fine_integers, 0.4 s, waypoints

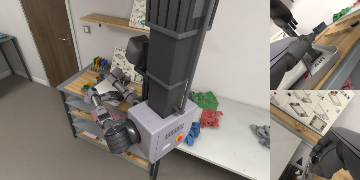R 666 -219 119, 0 -1 -100, 34 -94 1, 16, tips 10 28 124, 21 57 125, 5 61 125, -12 43 56, -28 41 50. L 626 -58 24, 1 -45 -89, 1 89 -45, 30, tips 55 -104 74, 30 -143 97, 5 -155 100, -20 -145 98, -44 -122 85. Base. Camera -368 444 1019, 63 -48 -61, -59 -81 2
66564,-21879,11908,30872,5426,-6,1618,1030,2776,12410,2129,5670,12512,500,6119,12522,-1180,4316,5582,-2792,4091,5025,62555,-5778,2389,141,30460,-7242,3011,5544,-10372,7422,3026,-14282,9703,500,-15483,9997,-2009,-14457,9775,-4416,-12150,8525,0,0,0

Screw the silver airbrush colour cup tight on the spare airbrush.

66478,-21871,11969,30903,5351,-44,2626,1271,2253,12332,2238,6667,12422,500,6903,12451,-1180,4216,5882,-2792,3991,5325,62291,-5463,1468,15,30756,-6505,1531,5550,-10371,7419,3061,-14284,9698,500,-12541,12322,-1971,-14421,9712,-4391,-12138,8531,10,9,1
